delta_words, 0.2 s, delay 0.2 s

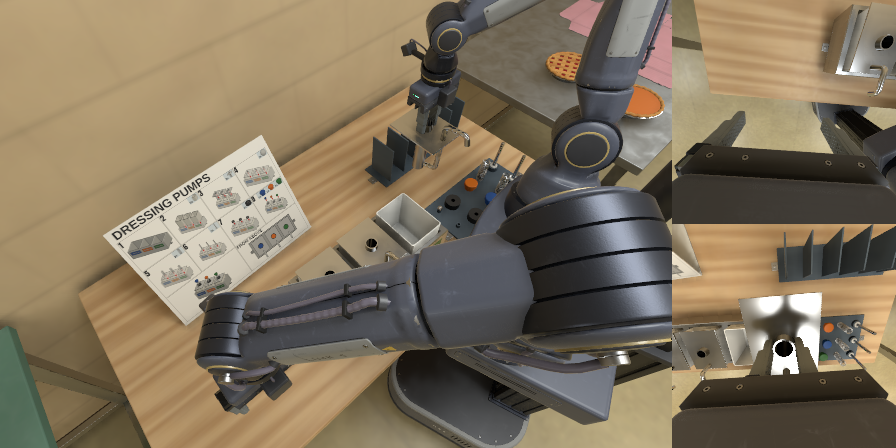R 182 603 671, 0 100 0, 75 0 66, 30. L -122 602 120, 0 100 0, 76 0 65, 110. Base. Camera 906, -4 83 55, 100 5 0

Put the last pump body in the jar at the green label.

R left 40 down 7 near 92 cw 1 tipright 1 close 14 L right 0
